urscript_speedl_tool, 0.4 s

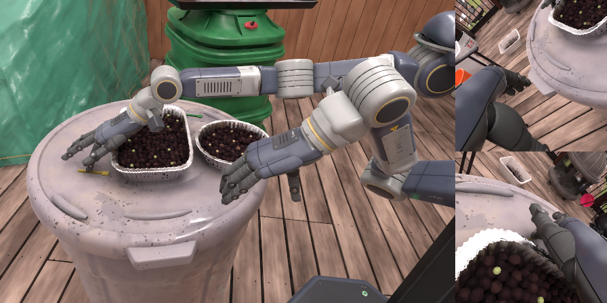R -219 498 583, -5 100 -2, -97 -6 -25, 11, tips 56 103 76, 21 103 125, 4 154 102, -18 145 97, -39 121 88. L 97 364 386, 0 100 0, 100 0 -5, 96, tips 15 12 123, 21 -106 124, 4 -106 125, -13 -107 122, -28 -104 102. Camera 1327, 6 59 80, 99 -11 0

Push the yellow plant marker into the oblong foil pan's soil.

speedl(in_tool([0.105, -0.018, -0.002, 0.00, -0.04, 0.35]), a=5) # right
rq_move(235) # right
set_thumb([0.000, 0.000, 0.000]) # right
set_index([0.002, 0.006, -0.003]) # right
set_middle([0.000, 0.000, 0.000]) # right
set_ring([0.000, 0.000, 0.000]) # right
set_little([0.000, 0.000, 0.000]) # right
speedl(in_tool([0.000, 0.000, 0.000, 0.00, 0.00, 0.00]), a=5) # left
rq_move(0) # left
set_thumb([0.000, 0.000, 0.000]) # left
set_index([0.000, 0.000, 0.000]) # left
set_middle([0.000, 0.000, 0.000]) # left
set_ring([0.000, 0.000, 0.000]) # left
set_little([0.000, 0.000, 0.000]) # left
